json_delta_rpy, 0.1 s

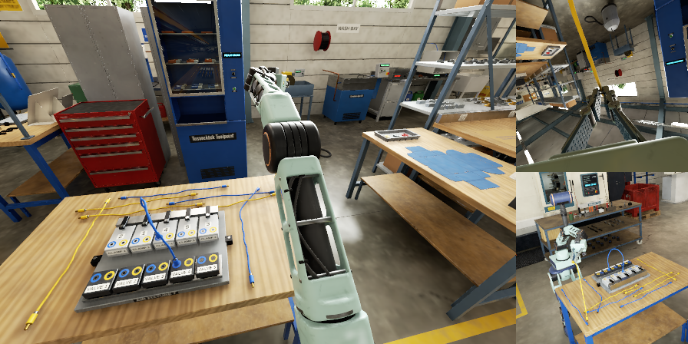R 886 -178 518, 79 -59 -17, 60 80 0, 9. Base. Head -12 33. Camera 7 117 670, 82 -17 -55, -20 -98 0

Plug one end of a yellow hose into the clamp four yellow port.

{"arm": {"grip": 0.00}}
